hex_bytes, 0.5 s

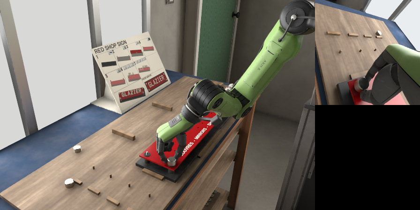R 42 511 657, 0 100 0, -98 0 -17, 6, tips 12 31 124, 17 60 125, 7 44 72, -10 42 64. Base. Camera 579, 0 45 89, 100 -1 0

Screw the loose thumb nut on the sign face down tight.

800800800800800800E357428067FF8A38037FE800800800800800800800800800
